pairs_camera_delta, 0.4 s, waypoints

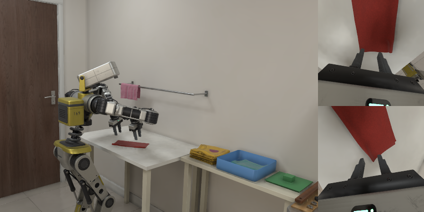R -156 227 2091, 12 90 41, 52 -41 75, 38. L -318 204 2192, 11 91 41, -52 40 -75, 39. Base. Camera 649, 4 -99 -16

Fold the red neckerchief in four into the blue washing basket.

R: position x=-51 y=-10 z=+13 rotation rx=-5.6 ry=+19.2 rz=+7.8 | L: position x=+10 y=-12 z=+40 rotation rx=-5.5 ry=+19.3 rz=+8.0 | base forward=+0 left=+0 turn_left=+0.0
